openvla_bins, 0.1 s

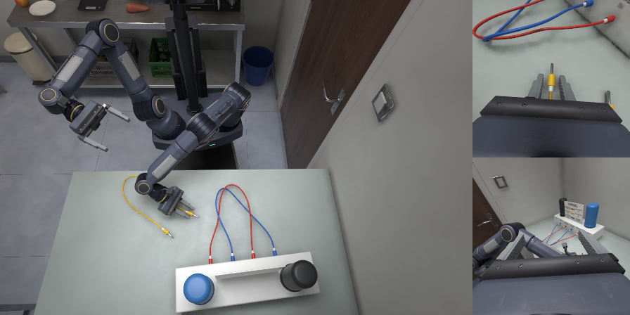R -392 -79 864, 89 46 0, -43 82 -36, 110. L -199 232 1130, 71 59 40, -41 80 -44, 31. Base. Camera 1130, 4 -47 -88

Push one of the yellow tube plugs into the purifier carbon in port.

128 128 128 128 128 128 255 128 128 128 128 128 128 0 128 128 128
